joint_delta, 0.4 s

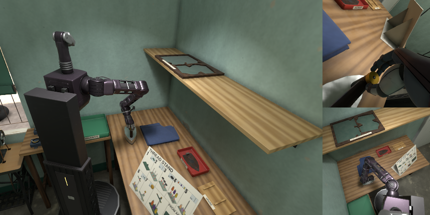R joints 77 45 -134 103 -100 76 22, 301 -286 137, 0 0 -100, -74 -68 0, 24, tips 12 21 104, 20 58 105, 5 57 105, -8 33 56, -18 32 50. Torso joints 875. Base. Camera -804 -671 1048, 85 12 -51, 19 -98 8

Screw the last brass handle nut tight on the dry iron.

R500500500500501500500482t501508498i499496499m500495498r500501499l500501499 B500500500
